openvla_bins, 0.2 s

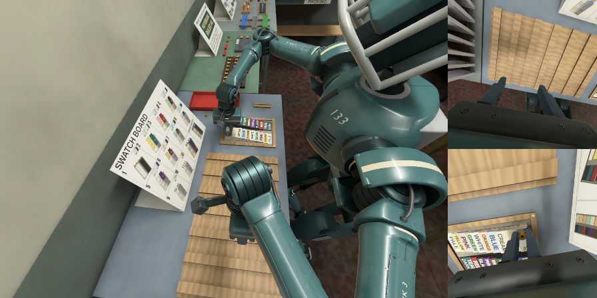R 18 -75 895, 5 60 80, -100 -1 7, 15. L 46 174 474, 6 61 79, 13 -79 60, 66. Base. Camera 1515, -5 -61 -79

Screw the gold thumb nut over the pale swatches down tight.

128 128 128 128 128 128 70 128 128 128 128 128 128 153 128 128 128
